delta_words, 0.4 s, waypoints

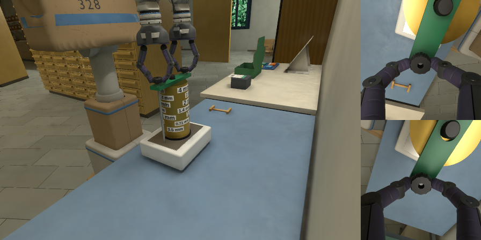R -81 148 602, 0 100 0, 99 0 -14, 24, tips 0 -20 146, 0 21 146. L 6 148 731, 0 100 0, -98 0 19, 24, tips 0 20 145, 0 -21 146. Base. Camera 461, -3 44 90, 100 6 0

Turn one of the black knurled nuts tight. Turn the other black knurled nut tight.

R up 1 ccw 3 open 4t500496500i500503500 L up 1 away 1 ccw 3 open 4t500504500i500497500 B500500500
